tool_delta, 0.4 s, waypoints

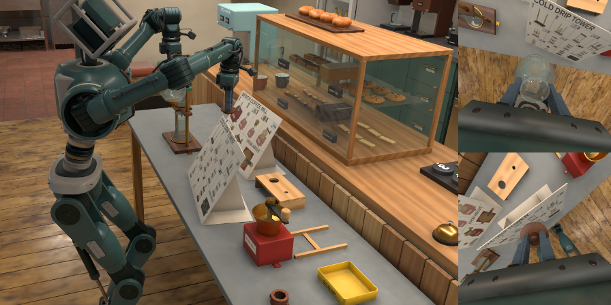R 16 577 1671, 0 100 -1, -19 -1 -98, 20. L -198 504 1812, 1 100 0, 34 -1 -94, 51. Base. Camera 982, 1 42 91, 100 -3 0

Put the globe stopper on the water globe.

R500501500500500500492 L499501499500500500492 B492522565
